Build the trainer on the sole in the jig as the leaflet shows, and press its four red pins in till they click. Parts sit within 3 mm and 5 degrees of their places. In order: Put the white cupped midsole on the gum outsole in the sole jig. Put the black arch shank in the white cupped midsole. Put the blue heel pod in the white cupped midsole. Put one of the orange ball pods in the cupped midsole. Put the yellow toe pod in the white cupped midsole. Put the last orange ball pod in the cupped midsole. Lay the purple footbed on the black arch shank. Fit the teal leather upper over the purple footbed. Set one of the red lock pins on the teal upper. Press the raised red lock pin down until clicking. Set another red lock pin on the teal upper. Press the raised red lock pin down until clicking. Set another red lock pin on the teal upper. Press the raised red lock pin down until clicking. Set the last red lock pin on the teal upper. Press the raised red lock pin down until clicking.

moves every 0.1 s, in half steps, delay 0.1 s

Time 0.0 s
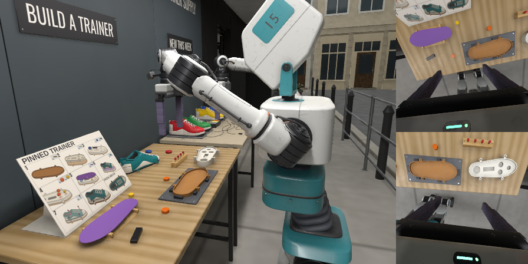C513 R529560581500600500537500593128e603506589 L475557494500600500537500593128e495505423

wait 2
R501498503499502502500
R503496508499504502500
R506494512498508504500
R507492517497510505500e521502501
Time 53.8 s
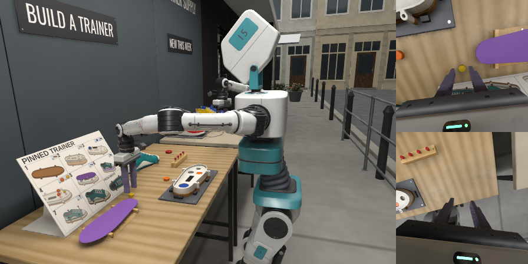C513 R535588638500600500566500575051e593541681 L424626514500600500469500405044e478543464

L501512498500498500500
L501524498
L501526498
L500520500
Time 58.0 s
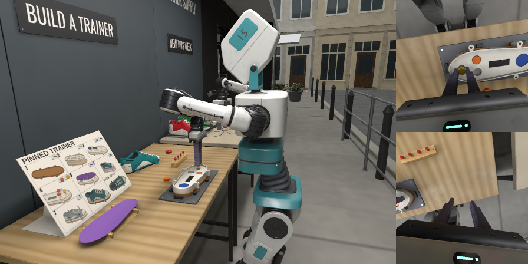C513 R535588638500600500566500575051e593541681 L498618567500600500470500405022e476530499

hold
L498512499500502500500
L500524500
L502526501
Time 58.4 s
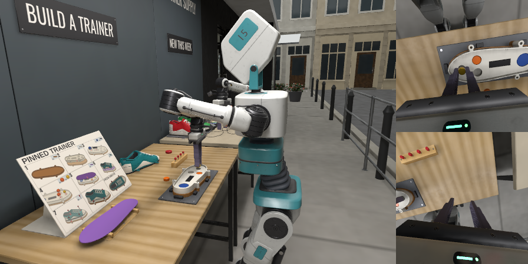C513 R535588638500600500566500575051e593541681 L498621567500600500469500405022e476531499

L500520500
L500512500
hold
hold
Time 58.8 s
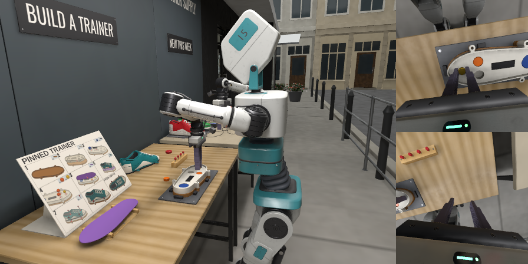C513 R535588638500600500566500575051e593541681 L498624567500600500469500405022e475533500

hold
hold
L500500500500500500510
L500500500500500500507
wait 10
R485504484 L498478499
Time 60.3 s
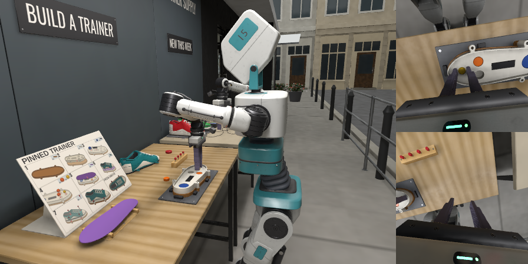C513 R535588638500600500566500575051e593541681 L498624567500600500469500405029e475533500

R470510466 L495458493500496500500
R452514448 L478452467500486500500
R440518436 L458456444500478500500
R434520429e399476478 L446468428500472500500
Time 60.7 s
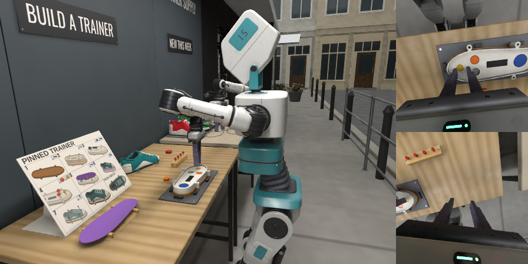C513 R527591630500600500566500575051e577537680 L494615563500600500476500403029e476528490

R433520426e399476470 L442480421500468500540
R432520425 L441488419500466500540
R431522427 L442494417498466499540
R431522427 L441498419498466499540e523504420
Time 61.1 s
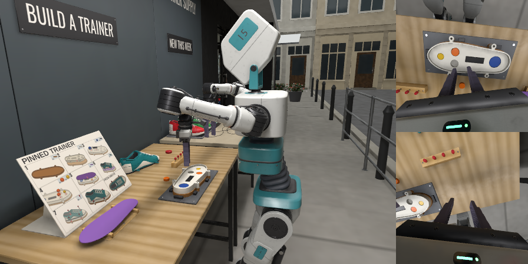C513 R512596613501600500566499575051e554534671 L481611545500600501500501400054e479528469

R433522428 L440498421499466502540e526504428
R433522428499498502500 L441500419499466502536e528508432
R433522428 L440502418498466499500
R431524427 L440504418498466499500
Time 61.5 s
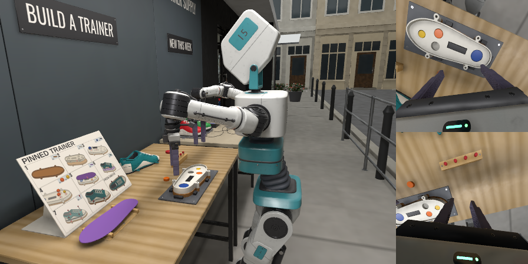C513 R498600599501600500566499575051e539534661 L470611529500600501524501403120e484529456

R432524430 L441504419499466502500
R432526430e446506428 L441506419499466502500
R433526428 L440506421497466501500
R432528430 L439506420497466501500
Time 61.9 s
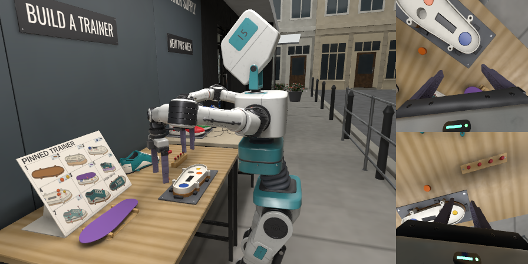C513 R481606581501600500565499576051e522536640 L455612508500600501552500414120e491534443

R433532430 L440508418500466500500
R433534430 L441510419500466500500
R434538433 L443510420499466502500e511506487
R440544440 L440510421499466502500e505502494
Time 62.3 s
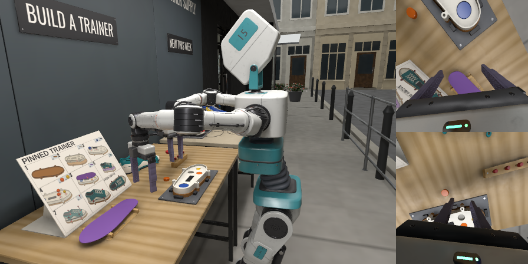C513 R467614565501600500565499576051e513543619 L441614490501600500572500431120e495537438

R449548449 L440510422499468502500
R467546471 L440516421497468501500
R486538491 L442518421499466502500
R496522500 L446522428499468502500
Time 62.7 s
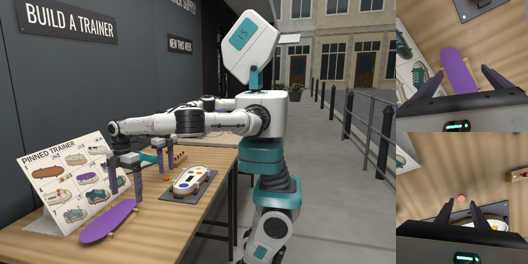C513 R458624555501600500565499576051e512549607 L428617472501600500588500452120e494539438

L451526435499472502500
L464530454499482502500
L479528474499490502500
L491516491
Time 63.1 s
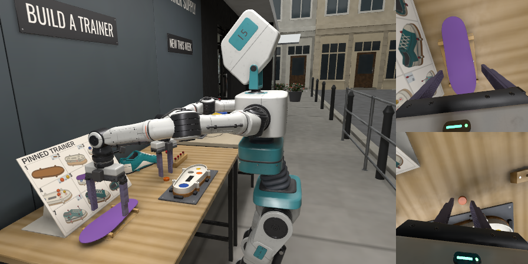C513 R458626555500600500565500576051e512550607 L419623460500600501595500469120e490542442

hold
L500500500
hold
R500502500
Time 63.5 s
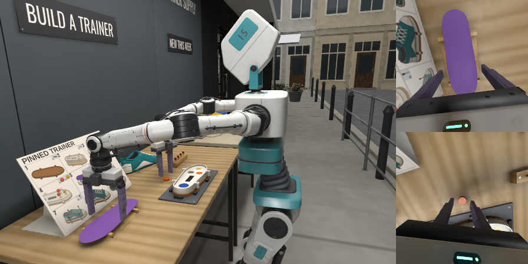C513 R458626555500600500565500576051e512550607 L418624459500600500595500470120e490543442

R500512500500498500500
R502524501
R502526501
R502522501
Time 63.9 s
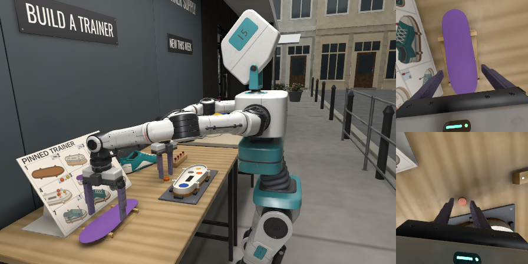C513 R458630555500600500565500576051e512552607 L418624459499600500595501470120e490543442

R500512500
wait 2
R501500498500500500460
R501500498500500500460
R500500500500500500460
hold
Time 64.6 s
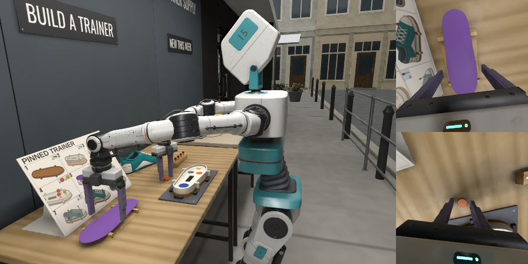C513 R458631555500600500565500576051e512553607 L418624459499600500595501470120e490543442

hold
hold
hold
R500500500500500500462
hold
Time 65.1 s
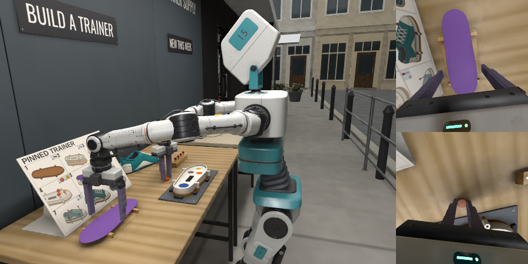C513 R458631555500600500565500576028e512553607 L418624459499600500595501470120e490543442

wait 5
R500480500
R503458499
R511436501500496500500
R526424501501490498500
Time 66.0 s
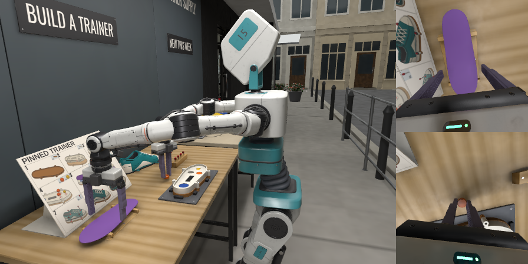C513 R458625555500600500564500577028e512548609 L418624459499600500595501470120e490543442

R547428503501482498500
R570446502501474498500
R582470504500470500500
R588494502499468497500
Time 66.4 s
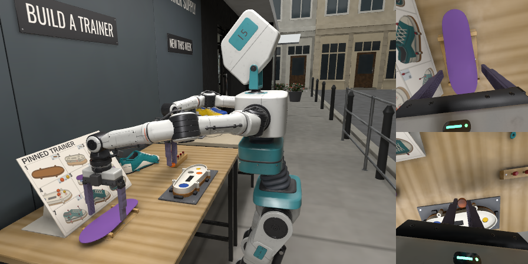C513 R470611556499600500551500586028e514540619 L418624459500600500595500470120e490543442

R583514502499470497500
R572526501501474498500 L500500500
R544534501501484498500
R515534501
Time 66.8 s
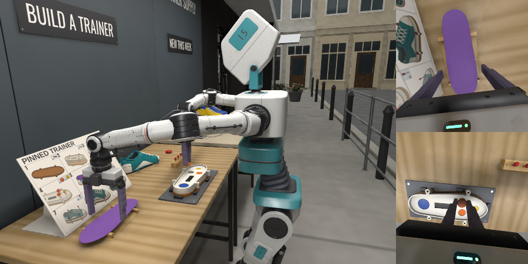C513 R487614556499600500532500595028e515541626 L418624459500600500595500470120e490543442

R502522501
hold
hold
hold
